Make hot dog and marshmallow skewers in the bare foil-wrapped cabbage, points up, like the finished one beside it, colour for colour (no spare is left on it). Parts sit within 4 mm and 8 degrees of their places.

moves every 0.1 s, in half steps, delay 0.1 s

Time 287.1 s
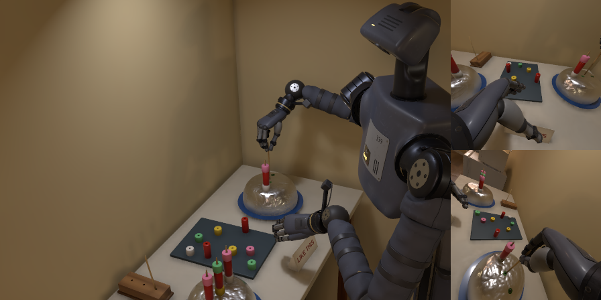C529 R527719651490598481412482455000t516543624i516558626m505553624r490540566l479539560e620694641 L540745570507575566599500489096t515512623i521394624m504394625r487393622l472396602e572720456

R500508500
R500506500
hold
hold
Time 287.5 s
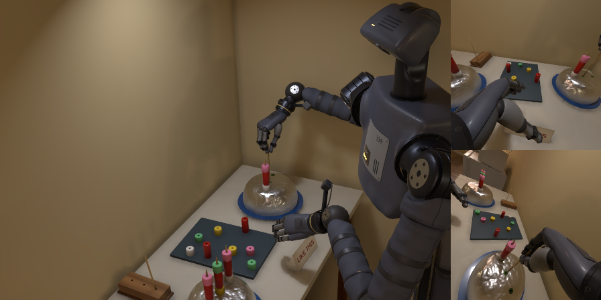C529 R527720651490598481412482455000t516543624i516558626m505553624r490540566l479539560e620694641 L540745570507575566599500489096t515512623i521394624m504394625r487393622l472396602e572720456

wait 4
R501502498
R501504498
R501506498
R501506498
R500508500
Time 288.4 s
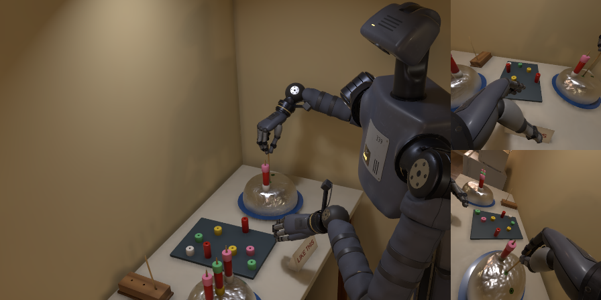C529 R527721651490598481412482455000t516543624i516558626m505553624r490540566l479539560e620695640 L540745570507575566599500489096t515512623i521394624m504394625r487393622l472396602e572720456

R500510500
R500508500
hold
hold
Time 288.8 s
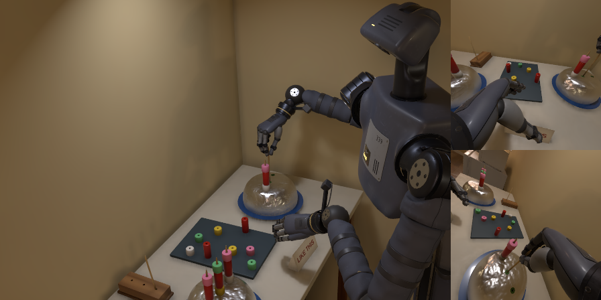C529 R527723651490598481412482455000t516543624i516558626m505553624r490540566l479539560e620695640 L540745570507575566599500489096t515512623i521394624m504394625r487393622l472396602e572720456

hold
R500510500
R502520501
R502528501
R500528500
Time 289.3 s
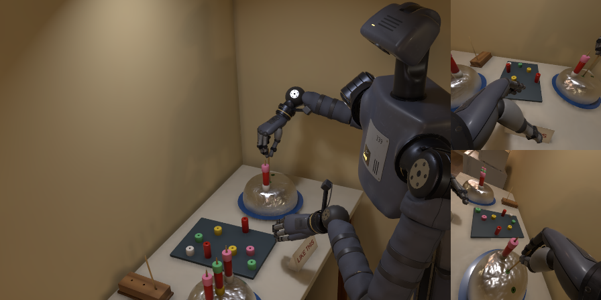C529 R527725651490598481412482455000t516543624i516558626m505553624r490540566l479539560e620696639 L540745570507575566599500489096t515512623i521394624m504394625r487393622l472396602e572720456

R501518498
hold
hold
R500500500
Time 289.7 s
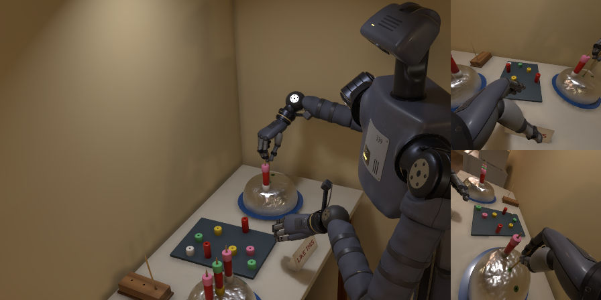C529 R527729651490598481412482455000t516543624i516558626m505553624r490540566l479539560e620697638 L540745570507575566599500489096t515512623i521394624m504394625r487393622l472396602e572720456

Rt499499500m500499500
R500502500i500499500m500499500
R500504500t500499500i500501500m500500499
R500500500t500499500i499503500m500500499
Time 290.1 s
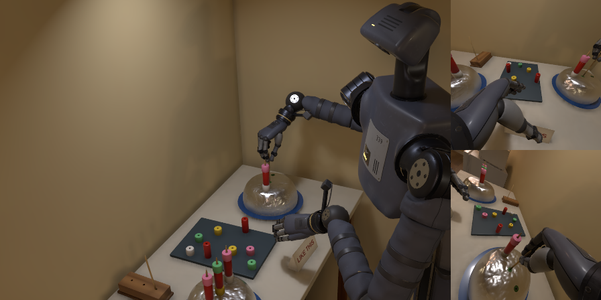C529 R527729651490598481412482455000t516541624i516557626m505553624r490540566l479539560e620697638 L540745570507575566599500489096t515512623i521394624m504394625r487393622l472396602e572720456

R500494500t500498500i499504500
R500486500t500496500i499505500
R501478498t500487500i499512500m501488479e504488509
R501456498t499479500i499519500m501485468
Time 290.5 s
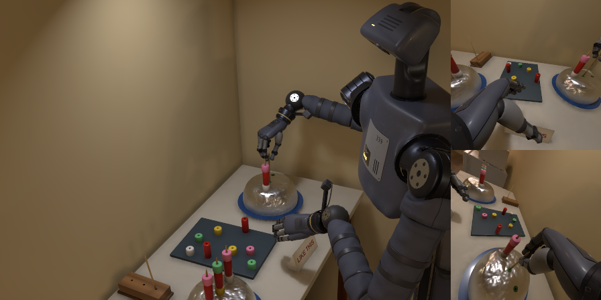C529 R527727651490598481412482455005t516535624i516562626m504550618r490540566l479539560e620696639 L540745570507575566599500489096t515512623i521394624m504394625r487393622l472396602e572720456

R497438495i499514500m501492466
R486438475497504497500t500489500m501500478
R473452449495508495500m501503485
R459476424493512494500m500501493
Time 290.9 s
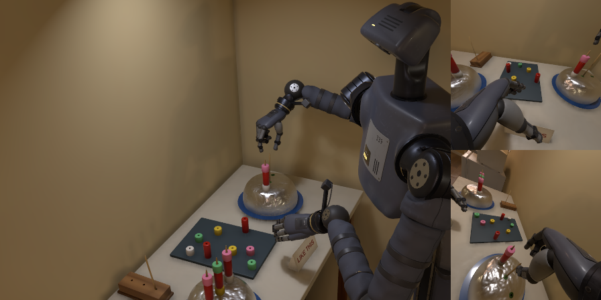C529 R524715646491598480411483458026t515518624i515576626m506542581r490540566l479539560e619693642 L540745570507575566599500489096t515512623i521394624m504394625r487393622l472396602e572720456

R451500408490514491500
R448520403490514491500m500500498
R448532405491514493500
R451544408491514493500m500500498
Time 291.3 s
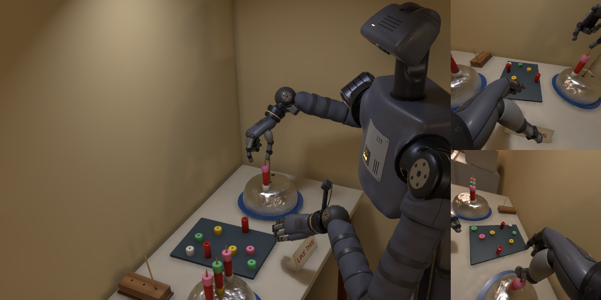C529 R514718626495597474406487468027t515517624i515576626m506543577r490540566l479539560e614695643 L540745570507575566599500489096t515512623i521394624m504394625r487393622l472396602e572720456

R454550411490516491500
R454556412490516491500m500500499
R453562414491516493500m500501499
R454566417491514493500
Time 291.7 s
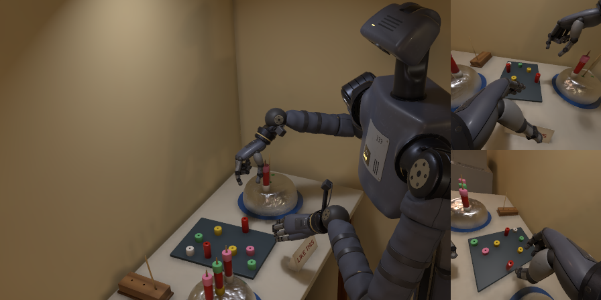C529 R504729607498595468402492480027t515517624i515576626m506543575r490540566l479539560e605701641 L540745570507575566599500489096t515512623i521394624m504394625r487393622l472396602e572720456

R456566417492514492500m500501499
R456566417492514492500
R456566417491514493500
R460568420493512494500
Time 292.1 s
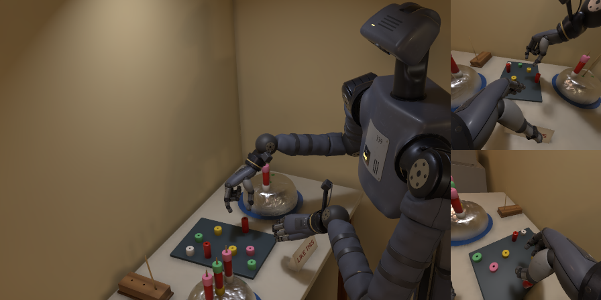C529 R495743589501593462401497490028t515517624i515576626m506544574r490540566l479539560e595712630 L540745570507575566599500489096t515512623i521394624m504394625r487393622l472396602e572720456

R464568428493512494500
R476564452495508496500
R487556478
R497534495
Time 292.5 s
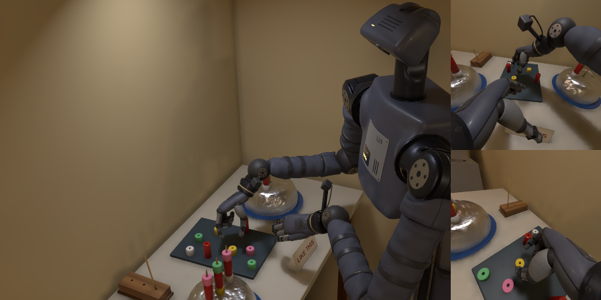C529 R489757578502591459400500495028t515517624i515576626m506544574r490540566l479539560e590718619 L540745570507575566599500489096t515512623i521394624m504394625r487393622l472396602e572720456

R500512500
hold
hold
Re501506490
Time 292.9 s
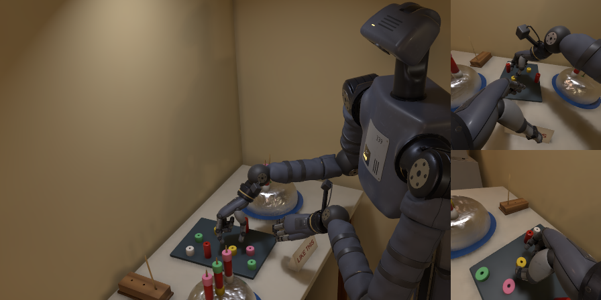C529 R489759577501591459400500495028t515517624i515576626m506544574r490540566l479539560e590719619 L540745570507575566599500489096t515512623i521394624m504394625r487393622l472396602e572720456

Re505516466
Re505524443
Re505526431
Re501524428
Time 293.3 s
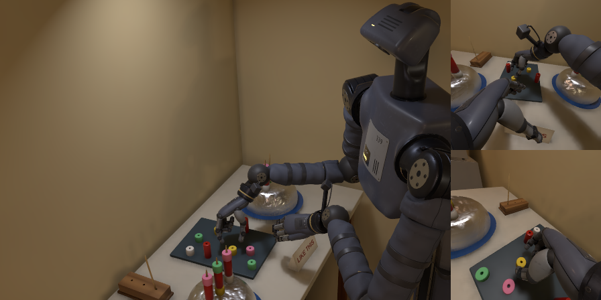C529 R489759578501591459400500496028t515517624i515576626m506544574r490540566l479539560e592723609 L540745570507575566599500489096t515512623i521394624m504394625r487393622l472396602e572720456

Re497520427
Re494514430
hold
hold
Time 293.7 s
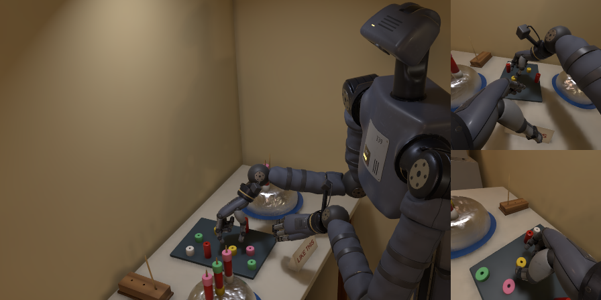C529 R489759577501591459400500496028t515517624i515576626m506544574r490540566l479539560e591726596 L540745570507575566599500489096t515512623i521394624m504394625r487393622l472396602e572720456

hold
R500514500t500504500i500495500e502498509
R501530498t500505500i500494500e506496524
R502540499i500494500e507494535
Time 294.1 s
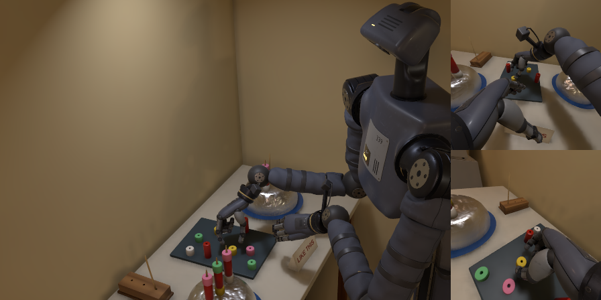C529 R489762577502591459400500495023t515520624i515573626m506544574r490540566l479539560e592725598 L540745570507575566599500489096t515512623i521394624m504394625r487393622l472396602e572720456

R502538501t500504500i500494500e503492534
R502530501t500503500i500494500e501494519
R500518500t500503500i500494500e500498506
R500508500t499504500i500494500
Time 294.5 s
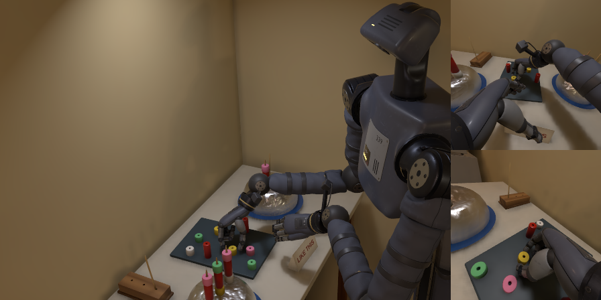C529 R490768578502591459400500496016t515524624i515566626m506544574r490540566l479539560e592724603 L540745570507575566599500489096t515512623i521394624m504394625r487393622l472396602e572720456

Ri500494500
Rt499500500i500498499
Rt501504499i501495498m500500498r500500498l500500499
R500496500m500500497r500500497l500500498
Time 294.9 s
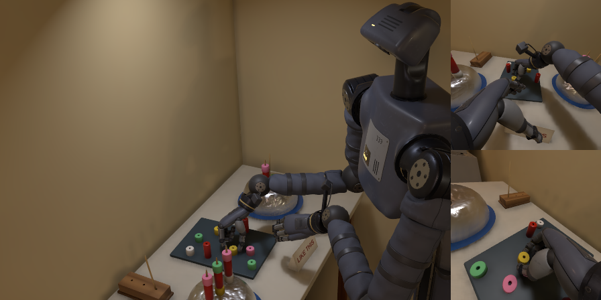C529 R490768578501591459400500496013t515524624i515563625m506544574r490540566l479539559e592724603 L540745570507575566599500489096t515512623i521394624m504394625r487393622l472396602e572720456

R500470500t501506499m500500497r500500497l500500497
R501442502i500496499m500500497r500500497
R510422517m500500497l500501498
R519416536r500501498
